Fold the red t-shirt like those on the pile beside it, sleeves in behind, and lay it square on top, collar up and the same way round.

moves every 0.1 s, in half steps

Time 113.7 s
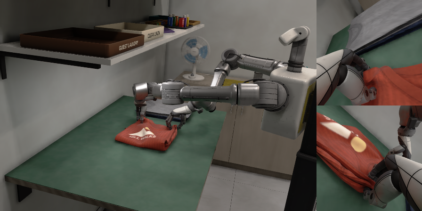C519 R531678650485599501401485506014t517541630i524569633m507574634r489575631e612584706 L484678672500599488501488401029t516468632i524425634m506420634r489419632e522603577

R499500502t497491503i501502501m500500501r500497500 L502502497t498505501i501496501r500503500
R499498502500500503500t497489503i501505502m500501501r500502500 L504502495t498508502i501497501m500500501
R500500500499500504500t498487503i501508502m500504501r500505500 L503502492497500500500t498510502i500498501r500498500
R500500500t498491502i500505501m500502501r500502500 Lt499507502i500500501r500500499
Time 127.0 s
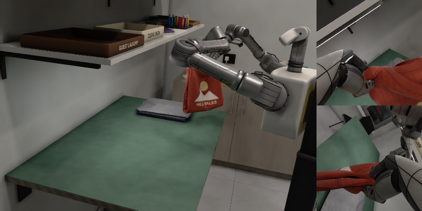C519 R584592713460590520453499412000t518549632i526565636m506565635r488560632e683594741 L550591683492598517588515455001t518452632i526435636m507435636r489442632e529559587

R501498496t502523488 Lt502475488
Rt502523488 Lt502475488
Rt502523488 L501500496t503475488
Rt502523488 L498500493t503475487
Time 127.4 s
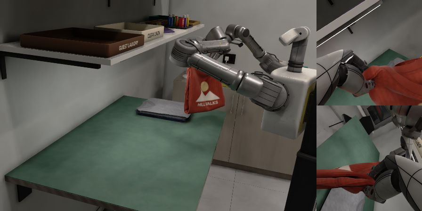C519 R584592713460590520453499412000t518549632i526565636m506565635r488560632e683594741 L550591683492598517588515455001t518452632i526435636m507435636r489442632e529559587

Rt502523488 Lt503475487r500501500
Rt502523488 Lt503475487i496521492
Rt502523488 Lt503475487
Rt502523488 Lt503475487
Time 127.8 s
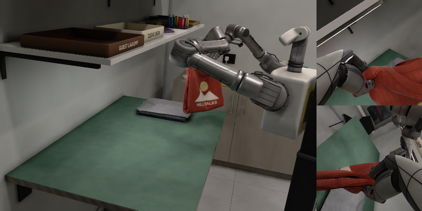C519 R584592713460590520453499412000t518549632i526565636m506565635r488560632e683594741 L550591682492598517588515455000t518452632i524435636m507435636r489443632e529559587

Rt502523488 Lt503475487
Rt502523488 Lt503474487
Rt502523488 Lt503474487
Rt502523488 Lt503474487
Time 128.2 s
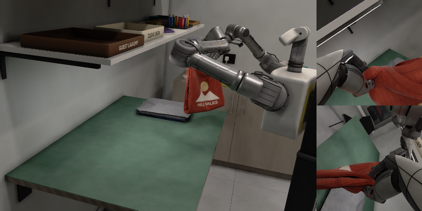C519 R584592713460590520453499412000t518549632i526565636m506565635r488560632e683594741 L550591682492598517588515455000t518452632i524435636m507436636r489443632e529559587

Rt502523488 Lt503474487
Rt502523488 Lt503474487i498522491
Rt502523488 Lt503474487
Rt502523488 Lt503474487m499512495
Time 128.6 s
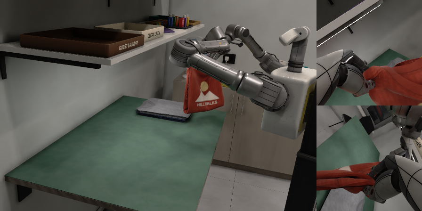C519 R584592713460590520453499412000t518549632i526565636m506565635r488560632e683594741 L550591682492598517588515455000t518452633i527436636m506435636r489443632e529559587

Rt502523488 Lt503474487
Rt502523488 Lt503474486
Rt502523488 Lt503474486
Rt502523488 Lt503474486
Rt502523488 Lt503474486
Rt502523488 Lt503474487
Rt502523488 Lt503474487 B500497502
Rt502523488 Lt503474487 B499490508
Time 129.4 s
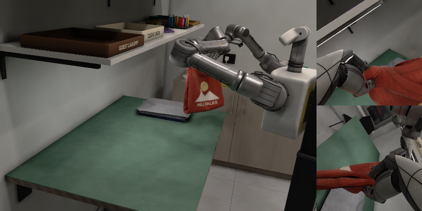C519 R583592713460590520453499412000t518549632i526565636m506565635r488560632e683594741 L550591682492598517588515456000t518452633i527436636m506435637r489443632e529559587

Rt502523488 Lt503474487 B498481515
Rt502523488 Lt503474486 B497472522
R506498502499500502500t502523488 Lt503474486 B496464528
Rt502523488 Lt503474487 B496457534
